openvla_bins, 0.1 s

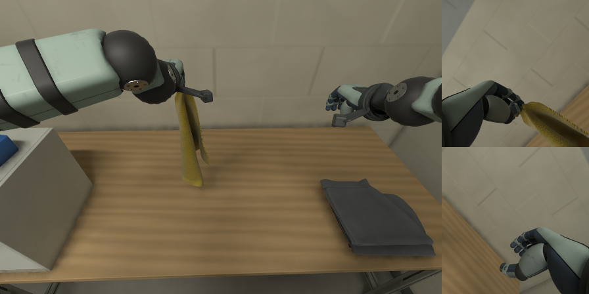R 271 -77 502, 1 43 90, 0 -90 43, 33, tips 12 16 104, 17 62 105, 3 62 105, -11 63 102. L -103 -147 525, -2 28 96, 4 96 -28, 0, tips 10 -42 101, 19 -46 105, 1 -47 106, -11 -40 103. Base. Head 0 43. Camera 766, 0 -73 -69

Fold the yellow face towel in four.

128 128 128 128 128 128 105 128 128 128 128 128 128 128 128 128 128 128 128 128 128 128 128 128 128 0 128 128 128 128 128 128 128 128 128 128 128 128 134 127 128 128 128
